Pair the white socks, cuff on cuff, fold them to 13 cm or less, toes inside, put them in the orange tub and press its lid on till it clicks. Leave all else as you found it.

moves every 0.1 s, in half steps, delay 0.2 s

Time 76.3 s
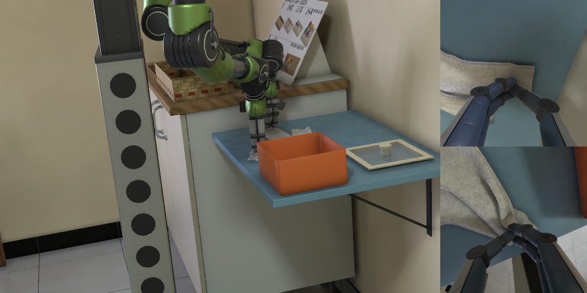C517 R517642712499599490492490401000t500493646i512504647m488504648e483553627 L528642771500600500473500596000t500502644i512497646m488497647e454552750

Lt500494498i500506498m500507498
Lt500485493i500513494m500514494
Lt500478487i500520490m500521490
Lt500479486i500519489m500520489
Lt500480487i500519490
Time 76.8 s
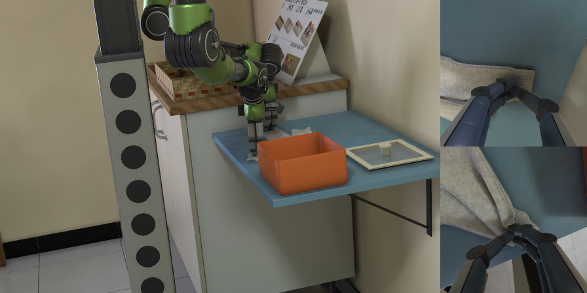C517 R516644712499600490492490401000t500493646i512504647m488504648e483553628 L528644771500600501473500596000t500501644i512499646m488498646e454552750

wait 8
Lt500506503i500496501m500496501
Lt500506502i500495501
Lt500506502i500495501m500496501
Lt500489494i500510495m500511495
Lt500480489i500518491m500518491
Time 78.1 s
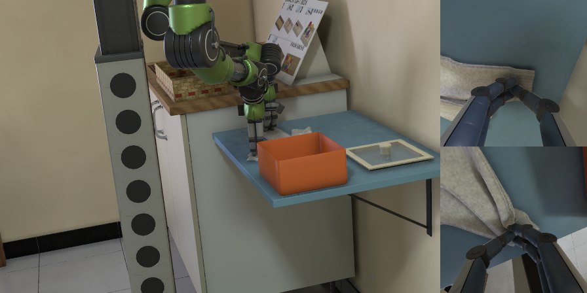C517 R516644712499600490492490401000t500493646i512504647m488504648e483553628 L528644771500600501473500596000t500503644i512497646m488497647e454552750

Lt500478486i500520489m500520489
Lt500479488i500519490m500519490
Lm500519490
Lt500481488m500518490
Lt500507502i500495501m500495501
hold
Li500495501
Lt500485492i500514494m500514493
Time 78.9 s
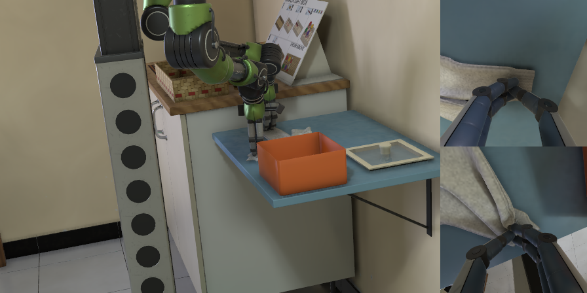C517 R516644712499600490492490401000t500493646i512504647m488504648e483553628 L528644771500600501473500596000t500500643i512499646m488499646e454552750

Lt500478486i500520489m500521489
Lt500479488i500520490
Lt500481488
Lt500481489
L500494498t500482489i500517491m500517491
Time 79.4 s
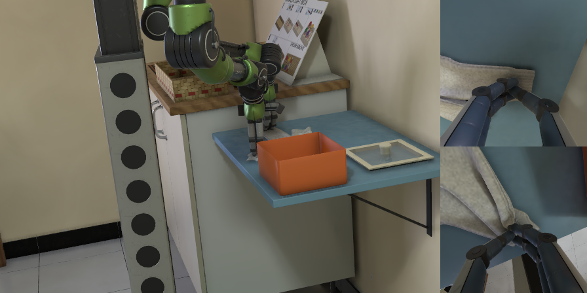C517 R516644712499600490492490401000t500493646i512504647m488504648e483553628 L528644771500600501473500596000t500499642i512500645m488500645e454552750

L508476497500504500500t500492494i500506495m500507495
L523456490500510500500t500511500i500490500m500490500
L548450480500522500500t500522502i500479501m500486500
L573456470500532500500t500522503i500480502m500480502
R500500500 L587474463500538500500
L593490462500540500500t500506501
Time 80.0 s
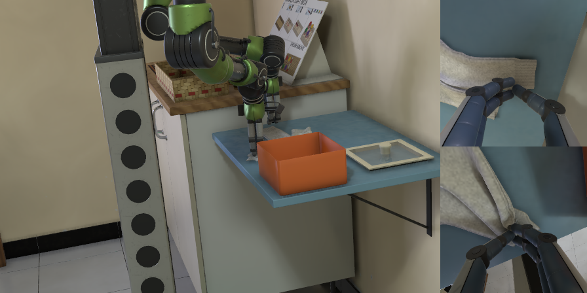C517 R516644712499600490492490401000t500493646i512504647m488504648e483553628 L533637769500600501481500598004t500512643i512489646m488492645e454552750

L583508465500536500500i500498500m500496500
L571520470498530500500m500499500
L548530478498522500500
L529532486498514500500t500499501i500501500m500501500
L513524493500508500500
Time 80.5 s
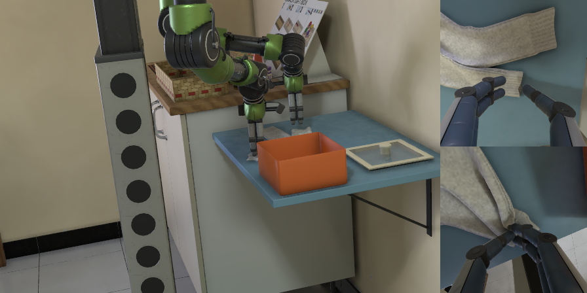C517 R517644712499599490492490401000t500493646i512504647m488504648e483553628 L551638762500600500507500600026t500522645i512479647m488479647e467554752

hold
hold
hold
hold
hold
L498500500
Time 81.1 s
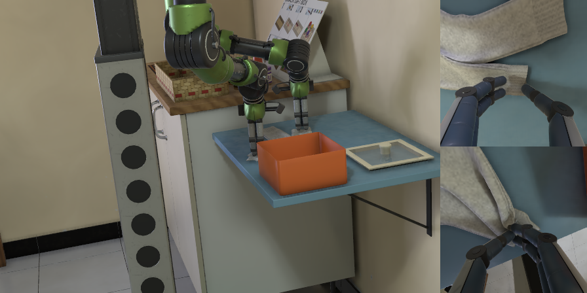C517 R517644712499600490492490401000t500493646i512504647m488504648e483553628 L554642761500600500512500599024t500521646i512480647m488480647e472554751

L496504498500496500500
L496508496500494498500
L495510494500492498500
L495510494500490498500
L495510494500490500500
L495510494500492500500
L496510496500494500500
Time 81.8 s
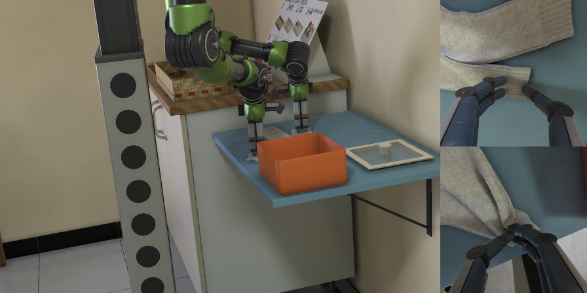C517 R517644712499600490492490401000t500493646i512504647m488504648e483553628 L553643760500600500508500600024t500521646i512480647m488480647e472555751

L498510498
L498512498
L498498500
L498498500
hold
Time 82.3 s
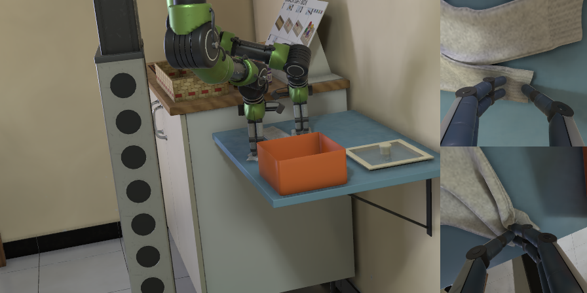C517 R517644712499600490492490401000t500493646i512504647m488504648e483553628 L553645759501600500504499600024t500521646i512480647m488480647e473555751

hold
hold
hold
L498502496t500497500i500503500m500503500
L498506494t500494500i500505500m500505500
L499506492i500505500m500505500
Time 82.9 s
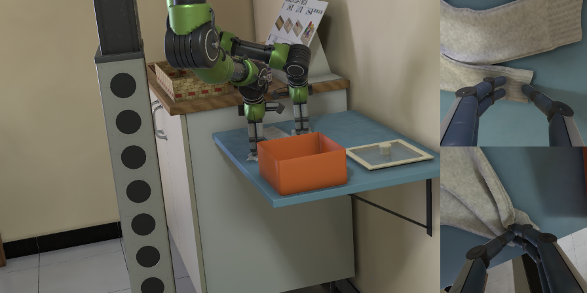C517 R517644712499600490492490401000t500493646i512504647m488504648e483553628 L552645759500600500504500600024t500521646i512480647m488480647e473555751

L497504492498500500500t500495500i500505500m500505500
R500498500 L497504492t500495500i500505500m500505500
L497504492t500495500i500505500m500505500
Lt500495500i500505500m500505500
L498504494t500495500i500505500m500505500
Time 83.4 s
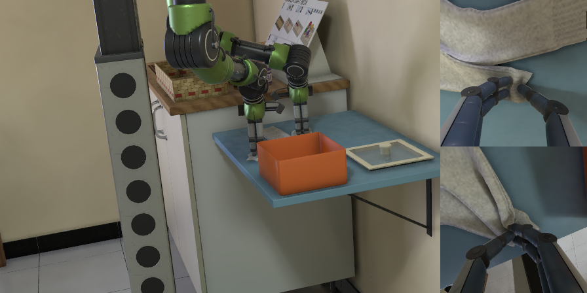C517 R517644712499600490492490401000t500493646i512504647m488504648e483553628 L553645757501600500504500600009t500513645i512487647m488487647e473555751

L498504494t500496500i500505500m500505500
L498504494t500495500i500505500m500505500
R498498500 L496502496t500495500i500505500m500506500
R500494500 L498496498t500501500i500506500m500506500
R504476498 L498476500t500501499i500506499m500507499
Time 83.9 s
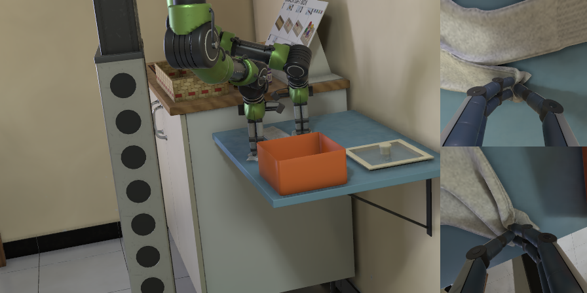C517 R517644712499600490492490401000t500493646i512504647m488504648e483553628 L553645756501600500504500600000t500508646i512493647m488493647e474555751

R508454499 L498452504500498502500t500492497i500506497m500506497
R512430497 L500424506500494500500t500481492i500511494m500512494
R516412497 L499406508500492500500t500473486i500517490m500517490
R526406496 L499400512500488500500t500473484i500519489m500520489
R537408495 L502402520500482500500
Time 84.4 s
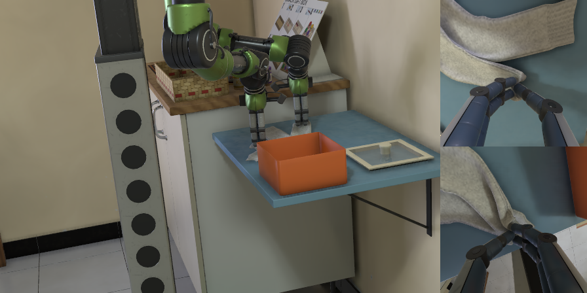C517 R518635712499600490492490401000t500493646i512504647m488504648e482553626 L553636757500600500502500600000t500508646i512496647m488496647e471555752

R557426493 L505420535500472500500
R575446490 L507442543500464502500m500519489
R583468489498500500500 L507468539500468502500
R581482489 L506484527502476500500
R569492490 L503494516502486500500
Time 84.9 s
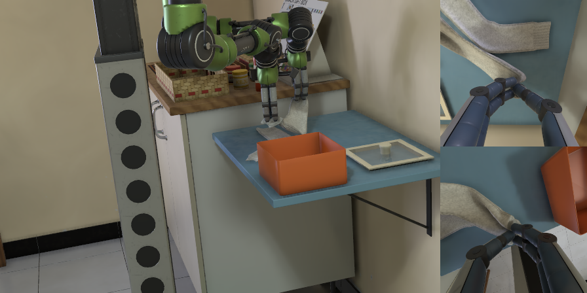C517 R530619711499600491491490401000t500493646i512504647m488504648e480553627 L553619763500600499484501599000t500507645i512496646m488496647e470554751

R553494490 L499496510502490500500
R533496495
hold
hold
hold
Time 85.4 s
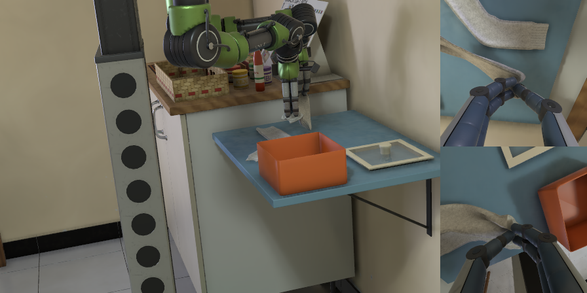C517 R542617709499599490491490401000t500493646i512504647m488504648e482554634 L554617766500600500474500597000t500507645i512496646m488496647e473555751

hold
hold
R482514501 L482512503
R464530503 L463528505
R443546505 L443546507
R431556508 L431556508
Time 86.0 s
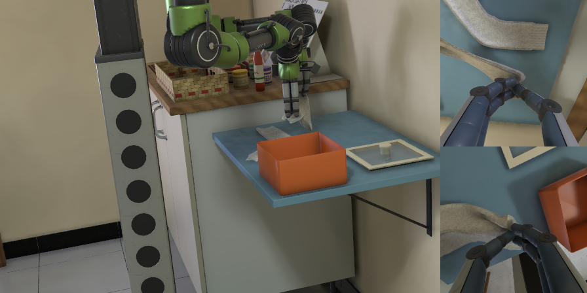C517 R541619709499599490491489401000t500493646i512504647m488504648e483554634 L553619766500600500474500597000t500507645i512496646m488496647e472555751

R425562508 L427560510
R425564508 L427562510
R431562508 L431562508
R439560507500502500500 L437560509
R449556506 L449556506
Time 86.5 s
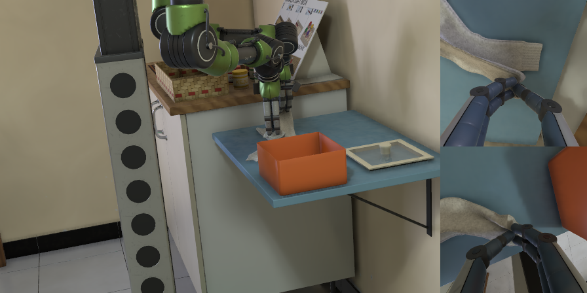C517 R527631711499599489491489401000t500493646i512504647m488504648e481554629 L539631768500600500474500597000t500506645i512496646m488496647e461553751

R459552505 L459550505
R472542504 L470544504
R480534502 L480534502
R488520499 L488520501
hold
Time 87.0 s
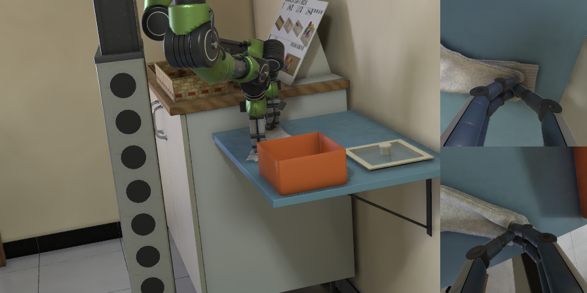C517 R518642712499599489490489401000t500493646i512504647m488504648e483553628 L529642770500600500474500597000t500506645i512496646m488496647e455552750

hold
L498502500
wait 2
R498498500i500479489m500478488 L498500504t500476486i500518490
R500494500t500517490i500487493m500486492 L497498508t500488492i500507495m500507495
R500486500t500500497i500503498m500503498 L495496512t500512500i500487500m500487500
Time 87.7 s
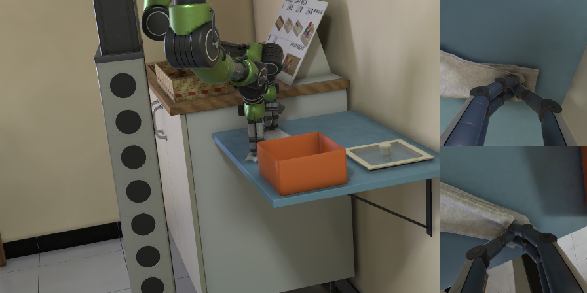C517 R517644712499599489490489401000t500493646i512504647m488504648e483553628 L528644770500600500474500597000t500506645i512496646m488496647e455552750

R502476502t500487499i500512499m500515499 L495496512t500526501i500474501m500472501
R504454502502500500500t500485500i500517500m500517500 L497494512t500528502i500473501m500472501
R506430504506500498500t500485501i500516500m500515500 L497488508t500524500i500475500m500475500
R509404507510500499500t500494500i500508500m500507500 L498476504t500512499i500486499m500487499
R513390507512500499500t500499500i500502500m500502500 L498462496i500493500m500494500
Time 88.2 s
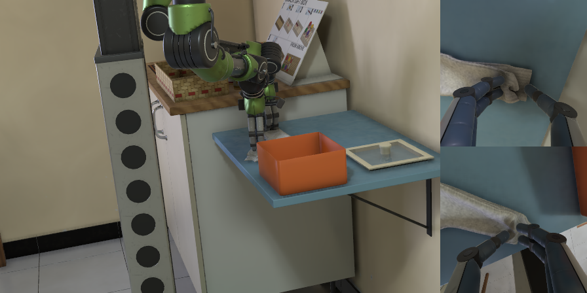C517 R517639712499599490491490401017t500482645i512516646m488517647e483553627 L528643772500600500474500597040t500530646i512474647m488472647e454552749

R520384502512500499500m500499500 L499450484500502500500t500501500
R529390490510502499500 L499446468500506502500
R553410462508506499500 L494452445500516500500
R578434432504510500500 L488462425500526500500
R594462407502512500500 L481474410500536500500
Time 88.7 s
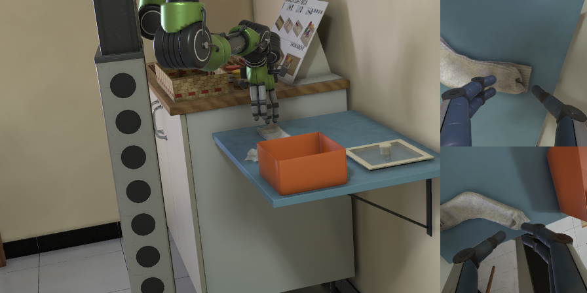C517 R522616713500600499490499401024t500479645i512520646m488520646e479552621 L528634769500600500476500597057t500538645i512463647m488463647e451551750

R601482398500514500500 L478484402502540500500
R603494392500514498500 L476492398502542498500
R605500390498516498500 L474496398502544498500
R605500388498516498500 L474500400500544500500
R604500386498516500500 L474504400500546500500
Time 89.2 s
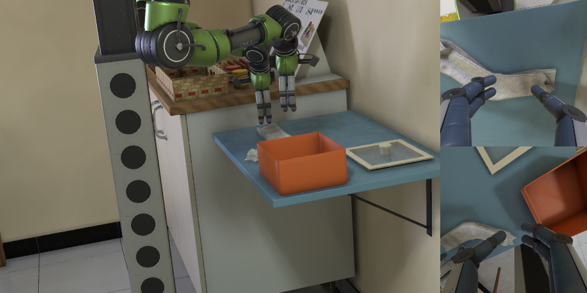C517 R542609693500600501480501402024t500479645i512520646m488520646e468551625 L524630749501600502503498600057t500538645i512464647m488463647e447549762

R596500381498514500500 L474508402500544502500
R589500375498514500500 L474512406502544502500
R577500370498514500500 L475514414502540502500
R569498367498514500500 L478514420500536500500
R558498374496514500500 L482518430500530500500
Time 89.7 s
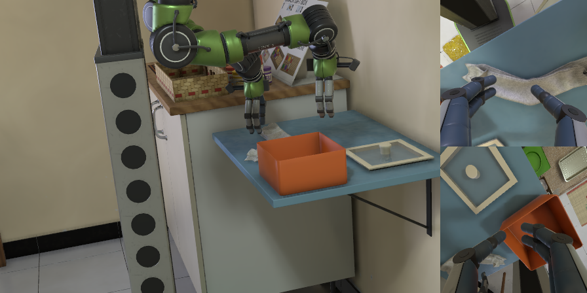C517 R563609668500600501470501405024t500479645i512520646m488520646e472553638 L519631729502600504535496593057t500538645i512464647m488463647e457550772

R550498384496512500500 L485520437500526500500
R542498399496510500500 L488524449500520502500
R537498413498508500500 L491526457500514502500
R530498430498508500500 L496528470500508502500
R523498446 L500526478
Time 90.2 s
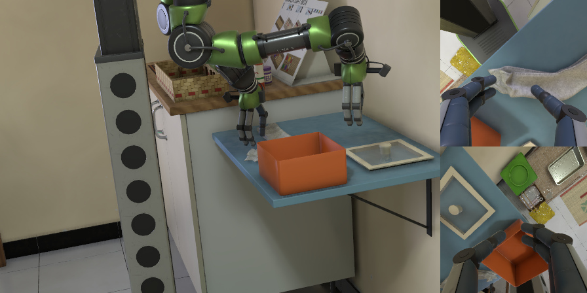C517 R576608643500600501461501408024t500479645i512520646m488520646e483554642 L516635715502600505554495584057t500538645i512464647m488463647e466552770

R513498467498504500500
R505498484 L498508494
L498502500
hold
hold
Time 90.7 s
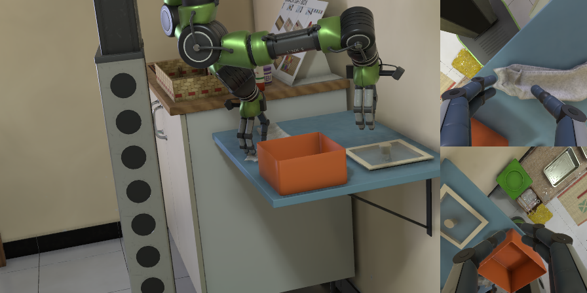C517 R580608634500600500458500409024t500479645i512520646m488520646e489555641 L516639711502600504556495583057t500538645i512464647m488463647e469553766

hold
hold
R498500502 L498500502
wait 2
L494508498500500498500t500495500i500505500m500505500
L492516495
L491522493t500495500i500505500m500505500
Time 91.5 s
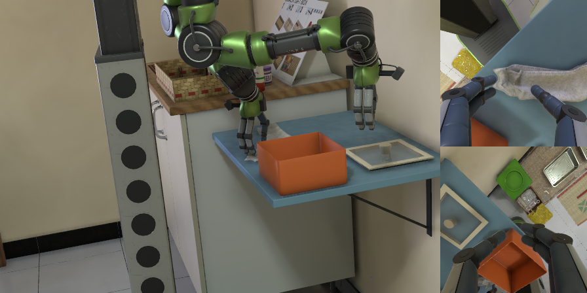C517 R580608634500600500458500409024t500479645i512520646m488520646e489555641 L516640711502600504556495583057t500537645i512464647m488463647e469553766

L493524493t500495500i500505500m500506500
L495522494t500495500i500505500m500506500
L496516498t500495500i500505500m500506500
L500508502t500495500i500505500m500506500
L502504506t500495500i500505500m500506500
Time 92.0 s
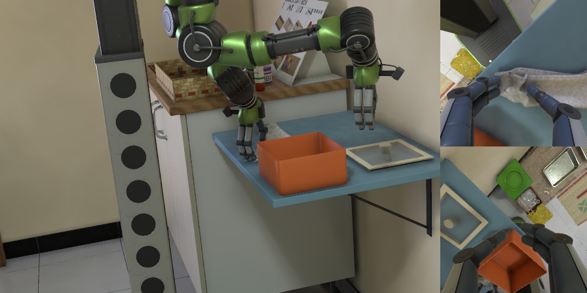C517 R580608634500600500458500409024t500479645i512520646m488520646e489555641 L515644710503600505556495583041t500530645i512471647m488472647e470554764

L501502508t500495500i500505500m500506500
L501502508t500495500i500505500m500506500
L503502508t500495500i500505500m500506500
L503502508t500495500i500505500m500506500
L503502508t500495500i500505500m500505500
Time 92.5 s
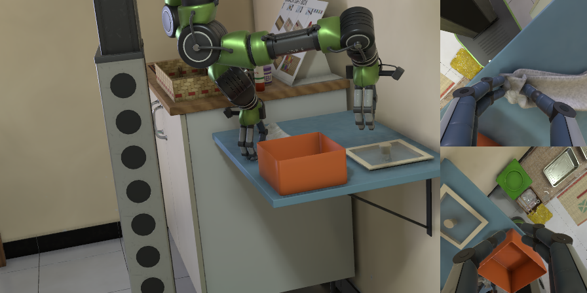C517 R580608634500600500458500409024t500479645i512520646m488520646e489555641 L515645711503600504556495583027t500523645i512478647m488480647e470553764

L503502508t500495500i500505500m500505500
L503502508t500495500i500505500m500505500
L503502508t500495500i500505500m500505500
L501502508t500495500i500505500m500506500
L502502506t500496500i500505500m500506500
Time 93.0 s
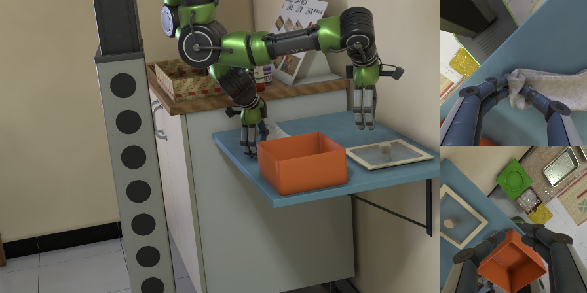C517 R580608634500600500458500409024t500479645i512520646m488520646e489555641 L516645712503600504556495583013t500516645i512485647m488487647e470553764

L502502506t500496500i500505500m500506500
L503498508t500496500i500505500m500506499
L503478512496498500500t500496500i500506500m500506499
L506454521494494500500t500495500i500506500m500507499
L513434539488488501500t500494500i500506500
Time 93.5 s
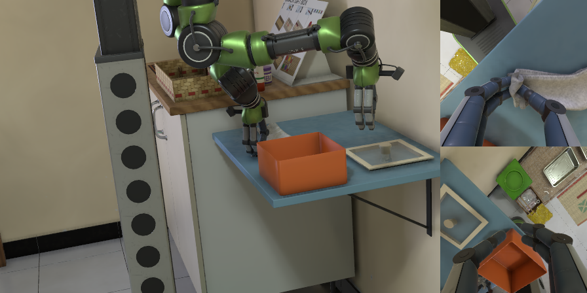C517 R580608634500600500458500409024t500479645i512520646m488520646e489555641 L517645714503600504556495583002t500511645i512491647m488493647e469553765

L521428558482482503500t500499499i500507499
L528436579476474504500t500492496i500507497m500508496
L533450589473470506500t500482491i500514493m500516492
L534468595473468508500t500473485i500519489m500522488
L534482595473470510500t500472484i500521488m500524487
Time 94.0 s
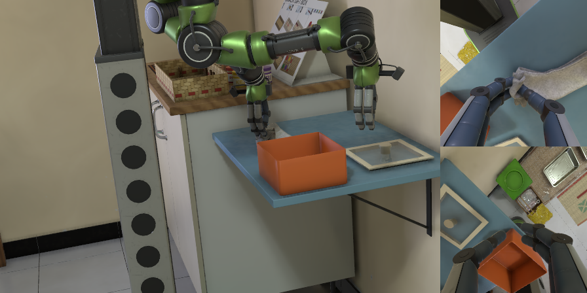C517 R580608634500600500458500409024t500479645i512520646m488520646e489555641 L521632724500600492545507589000t500511646i512496647m488494648e458550772

L536502595473470510500
L536520595473470512500i500520489
L533538587477472510500
L526550570481478508500
L518554550488486505500
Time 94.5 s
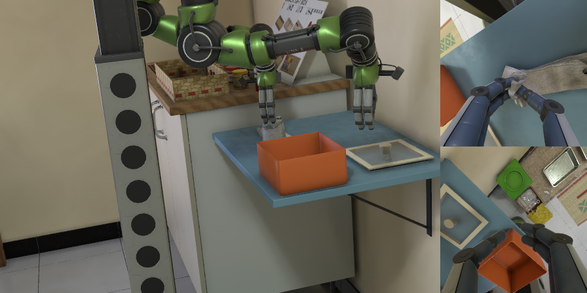C517 R580608634500600500458500409024t500479645i512520646m488520646e489555641 L529631744496596471522529593000t500509645i512496647m488495648e444549757

L510550529494492503500
L503536514498496502500
hold
hold
hold
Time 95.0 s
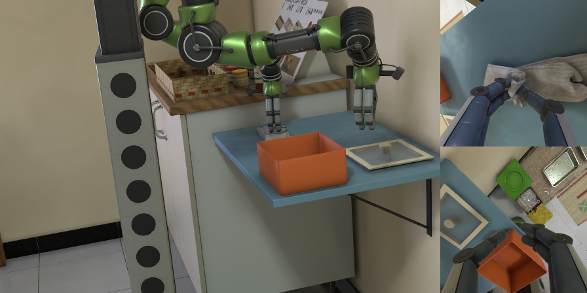C517 R580608634500600500458500409024t500479645i512520646m488520646e489555641 L532640752495593463513538592000t500509645i512496647m488495648e452551748

hold
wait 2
L498498500502498500500
L498498502514500499500t500479489i500514492m500518491
L498496504528500496500t500500497i500494498m500497497
L499492510539500493500t500522500i500474500m500479499
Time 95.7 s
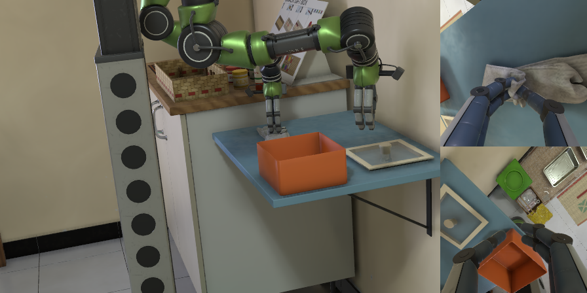C517 R580608634500600500458500409024t500479645i512520646m488520646e489555641 L532641752496593464513537592000t500509645i512496647m488495648e452551748

L502490520543500493500t500525501i500469500m500472499
L503486532539500493500t500528501i500471500m500472500
L503482540531496494500t500515500i500485500
L493478540518480497500t500506500m500492500
L479474536508460499500i500499500m500498500
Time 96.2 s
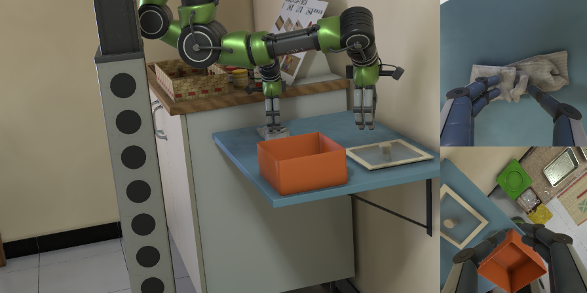C517 R580608634500600500458500409024t500479645i512520646m488520646e489555641 L533639757499600490514510599051t500535646i512466647m488468647e451551753

L469474536500444500500
L463478539496436500500
L470496544496446502500
L480516547498460502500
L493530542
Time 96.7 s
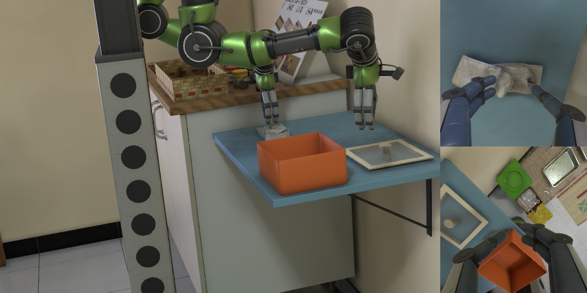C517 R580608634500600500458500409024t500479645i512520646m488520646e489555641 L528634766502600494480506598057t500538646i512464647m488463647e448550751

L497532532500490500500
L500522520
hold
hold
hold
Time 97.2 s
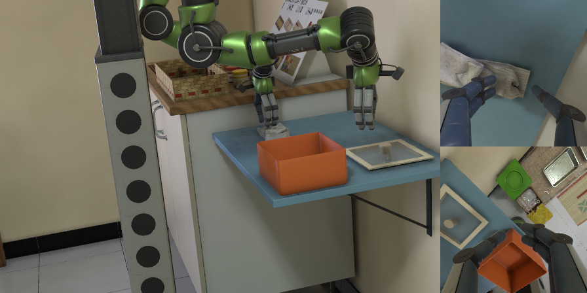C517 R580608634500600500458500409024t500479645i512520646m488520646e489555641 L527639773503600493467507594057t500538646i512464647m488463647e451551747

hold
L498506502500506500500t500495500i500505500m500505500
L500514502500510500500
L500522504500512500500t500495500i500505500m500505500
L500524504500510500500t500495500i500505500m500505500
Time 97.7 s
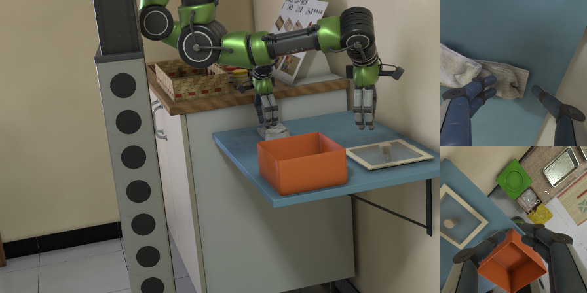C517 R580608634500600500458500409024t500479645i512520646m488520646e489555641 L526640773502600494469507595054t500536646i512465647m488465647e452551747

L500522504t500494500i500505500m500505500
L500516502500504500500t500494500i500505500m500505500
L498508498t500494500i500505500m500505500
L498502494t500494500i500505500m500505500
L499500492t500494500i500505500m500505500
